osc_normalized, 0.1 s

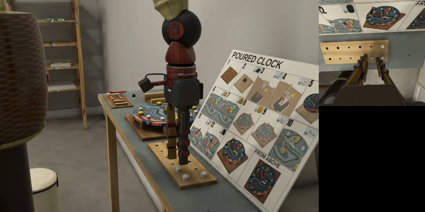R 474 -373 57, 0 0 -100, -1 -100 0, 26. Base. Camera 200 -1029 369, 31 91 -27, 95 -32 -1

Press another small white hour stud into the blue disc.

[0.000, 0.004, 0.000, 0.000, 0.000, 0.000, 0.61, 0.000, 0.000, 0.000]
